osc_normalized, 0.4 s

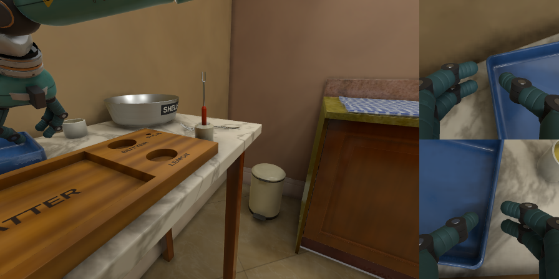R 666 -69 961, 57 6 -82, 30 -94 14, 24, tips 0 -21 145, 12 21 146, -12 21 146. L 719 187 981, 73 6 -68, -10 -98 -19, 23, tips 0 19 144, 12 -20 146, -12 -20 146. Base. Head -46 20. Camera 173 -67 1073, 65 -67 -34, -72 -70 0

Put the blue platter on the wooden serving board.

[0.020, 0.000, -0.114, 0.000, 0.000, 0.000, 0.53, 0.000, 0.000, 0.000, 0.000, 0.000, 0.000, 0.000, 0.000, 0.000, 0.086, 0.009, -0.224, 0.002, -0.010, -0.004, 0.53, 0.000, 0.062, 0.015, 0.000, -0.042, 0.012, 0.000, -0.042, 0.012, 0.000, 0.000, 0.000, 0.000, 0.000]
